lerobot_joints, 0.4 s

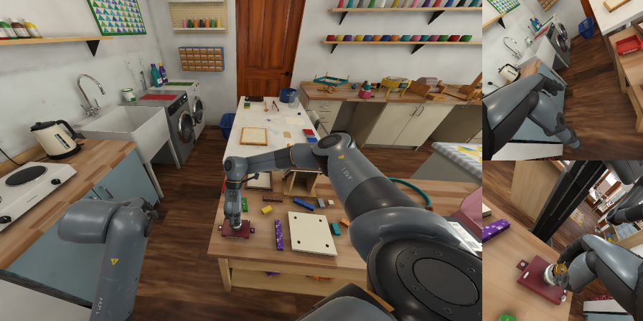R joints 74 51 -104 72 -47 77 46, 474 -153 90, 0 2 -100, -88 47 1, 20, tips 17 27 123, 25 65 124, 6 64 125, -13 42 57. L joints 8 7 -23 131 -7 -102 24, 485 140 225, 0 0 -100, -100 0 0, 96, tips 17 13 122, 29 -106 123, 6 -107 125, -18 -107 121. Torso joints 723. Base. Camera 130 -33 689, 72 -30 -63, -38 -92 0
{"right_j1.pos": 74.4, "right_j2.pos": 51.1, "right_j3.pos": -103.5, "right_j4.pos": 72.0, "right_j5.pos": -46.6, "right_j6.pos": 77.1, "right_j7.pos": 46.1, "right_grip.pos": 21, "right_thumb_x.pos": 16.6, "right_thumb_y.pos": 27.5, "right_thumb_z.pos": 123.1, "right_index_x.pos": 25.1, "right_index_y.pos": 64.6, "right_index_z.pos": 124.3, "right_middle_x.pos": 5.6, "right_middle_y.pos": 64.1, "right_middle_z.pos": 124.7, "right_ring_x.pos": -13.4, "right_ring_y.pos": 41.6, "right_ring_z.pos": 57.4, "left_j1.pos": 8.1, "left_j2.pos": 6.7, "left_j3.pos": -23.4, "left_j4.pos": 131.0, "left_j5.pos": -7.2, "left_j6.pos": -102.1, "left_j7.pos": 24.2, "left_grip.pos": 100, "left_thumb_x.pos": 16.8, "left_thumb_y.pos": 12.7, "left_thumb_z.pos": 122.0, "left_index_x.pos": 29.1, "left_index_y.pos": -106.0, "left_index_z.pos": 123.5, "left_middle_x.pos": 5.6, "left_middle_y.pos": -106.9, "left_middle_z.pos": 124.6, "left_ring_x.pos": -18.0, "left_ring_y.pos": -107.0, "left_ring_z.pos": 121.0, "t1.pos": 723.3, "forward.pos": 0.0, "left.pos": 0.0, "turn_left.pos": 0.0}

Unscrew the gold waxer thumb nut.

{"right_j1.pos": 82.4, "right_j2.pos": 39.0, "right_j3.pos": -108.2, "right_j4.pos": 69.4, "right_j5.pos": -66.9, "right_j6.pos": 91.7, "right_j7.pos": 11.0, "right_grip.pos": 6, "right_thumb_x.pos": 20.0, "right_thumb_y.pos": 56.3, "right_thumb_z.pos": 112.4, "right_index_x.pos": 24.1, "right_index_y.pos": 49.7, "right_index_z.pos": 119.2, "right_middle_x.pos": 5.6, "right_middle_y.pos": 49.1, "right_middle_z.pos": 118.3, "right_ring_x.pos": -13.3, "right_ring_y.pos": 41.5, "right_ring_z.pos": 57.4, "left_j1.pos": 8.1, "left_j2.pos": 6.7, "left_j3.pos": -23.4, "left_j4.pos": 131.1, "left_j5.pos": -7.1, "left_j6.pos": -102.1, "left_j7.pos": 24.2, "left_grip.pos": 100, "left_thumb_x.pos": 16.8, "left_thumb_y.pos": 12.7, "left_thumb_z.pos": 122.0, "left_index_x.pos": 29.1, "left_index_y.pos": -106.0, "left_index_z.pos": 123.5, "left_middle_x.pos": 5.6, "left_middle_y.pos": -106.9, "left_middle_z.pos": 124.6, "left_ring_x.pos": -18.0, "left_ring_y.pos": -107.0, "left_ring_z.pos": 121.0, "t1.pos": 723.4, "forward.pos": 0.0, "left.pos": 0.0, "turn_left.pos": 0.0}
